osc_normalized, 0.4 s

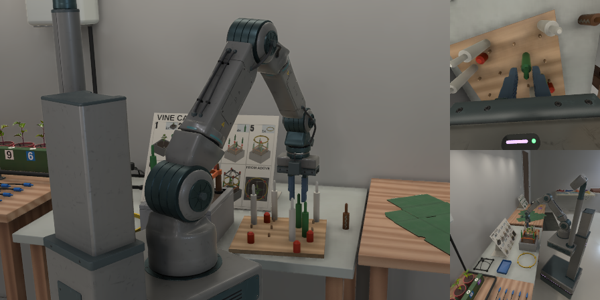R 573 90 845, 1 1 -100, 37 -93 0, 24. Base. Camera -651 -845 1367, 69 69 -24, 70 -71 -3

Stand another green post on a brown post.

[0.000, 0.001, -0.044, 0.000, 0.000, 0.000, 0.57, 0.000, 0.000, 0.000]
